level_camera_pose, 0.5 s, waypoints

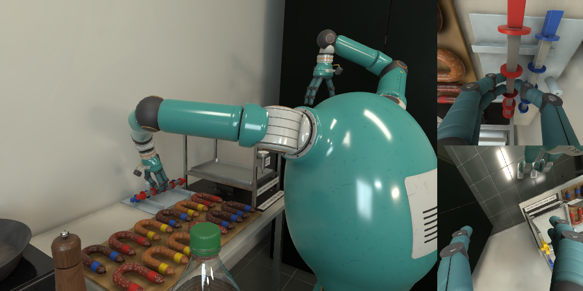R 417 102 1244, 0 100 0, -83 0 -55, 126, tips 0 -75 146, 12 74 147, -12 74 147. L -229 440 1119, 17 95 25, -82 0 57, 8, tips 0 14 145, 12 -12 146, -12 -12 146. Base. Camera 504, 0 23 97, 100 -1 0
R604525561500600500417500445126t500500500i500500500m500500500 L443610530517595525418500557008t500500500i500500500m500500500 B500500500

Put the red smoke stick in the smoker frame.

R604526561 L442564523517595526418500557000t500480490i500515493m500515494
